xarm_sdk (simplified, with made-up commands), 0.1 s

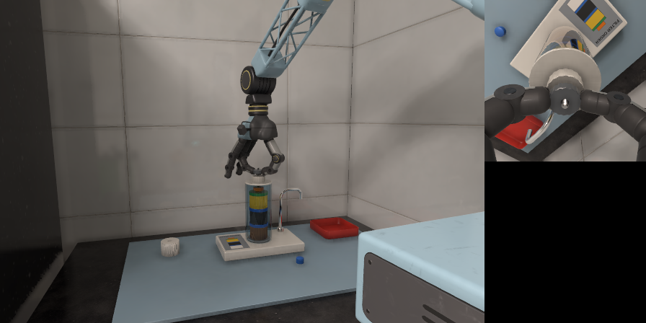R 844 27 248, 0 0 -100, 84 54 0, 24, tips 0 -25 157, 30 94 177, 0 22 159, -30 95 176. Camera -33 414 415, 93 -35 -13, -36 -93 -1
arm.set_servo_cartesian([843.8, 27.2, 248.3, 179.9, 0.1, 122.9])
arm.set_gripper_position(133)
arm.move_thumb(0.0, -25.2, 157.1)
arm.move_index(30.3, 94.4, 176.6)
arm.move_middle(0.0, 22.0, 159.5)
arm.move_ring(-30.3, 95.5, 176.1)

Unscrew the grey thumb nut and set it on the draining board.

arm.set_servo_cartesian([843.8, 26.3, 248.2, 179.9, 0.1, 147.9])
arm.set_gripper_position(51)
arm.move_thumb(0.0, -18.1, 154.4)
arm.move_index(30.3, 94.3, 176.6)
arm.move_middle(0.0, 8.1, 153.4)
arm.move_ring(-30.3, 94.7, 176.6)
